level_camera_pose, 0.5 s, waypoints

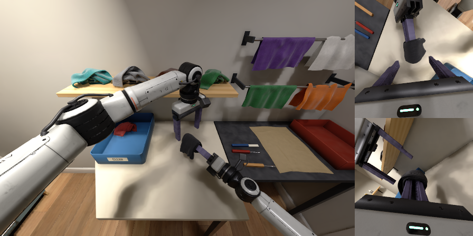R 71 435 368, -63 0 78, 39 86 32, 11. L 48 377 388, 3 100 2, -78 4 -63, 104. Base. Head 0 38. Camera 577, 0 61 79, 100 0 0
R518609342437500578539586532011 L512594347503600502422504437104 B500500500 E500500

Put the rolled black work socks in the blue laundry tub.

R518609342437500578540586532009 L513608348500600501422500437104
